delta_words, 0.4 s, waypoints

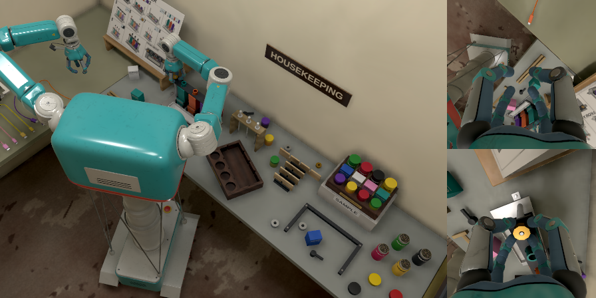R -169 1406 1347, 1 100 5, 96 0 -29, 29, tips 0 -21 122, 21 0 123, 0 21 123, -21 0 122. L -554 1275 1258, 1 100 -1, -67 1 75, 35, tips 0 24 123, 24 0 123, 0 -24 123, -24 0 123. Base. Camera 1545, 3 83 56, 100 -4 0

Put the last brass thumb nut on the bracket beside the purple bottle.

R up 12 ccw 1 open 6t500497501i504500500m500502500r497500501 L right 0 tipaway 0 close 1t500500500i500500500m500500500r500500500 B500500500
